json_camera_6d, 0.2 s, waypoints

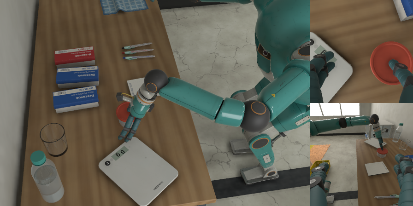R 65 -411 1385, 7 92 -39, -99 3 -10, 126, tips 0 -75 146, 12 74 147, -12 74 147. L -95 68 1235, -42 57 71, 10 -75 66, 108, tips 0 64 145, 12 -62 147, -12 -62 147. Camera 1785, 0 -66 -75
{"right": {"position": [0.065, -0.411, 1.385], "rotation": [0.080, -0.394, -0.916, -0.994, 0.034, -0.101], "gripper": 0.126, "thumb": [0.000, -0.075, 0.146], "index": [0.012, 0.074, 0.147], "middle": [-0.012, 0.074, 0.147]}, "left": {"position": [-0.095, 0.068, 1.235], "rotation": [-0.901, -0.349, -0.257, 0.102, -0.746, 0.658], "gripper": 0.108, "thumb": [0.000, 0.064, 0.145], "index": [0.012, -0.062, 0.147], "middle": [-0.012, -0.062, 0.147]}}

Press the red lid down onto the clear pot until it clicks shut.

{"right": {"position": [0.064, -0.411, 1.385], "rotation": [0.079, -0.394, -0.916, -0.994, 0.035, -0.100], "gripper": 0.126, "thumb": [0.000, -0.075, 0.146], "index": [0.012, 0.074, 0.147], "middle": [-0.012, 0.074, 0.147]}, "left": {"position": [-0.095, 0.077, 1.243], "rotation": [-0.908, -0.343, -0.240, 0.105, -0.741, 0.663], "gripper": 0.109, "thumb": [0.000, 0.064, 0.145], "index": [0.012, -0.062, 0.147], "middle": [-0.012, -0.062, 0.147]}}
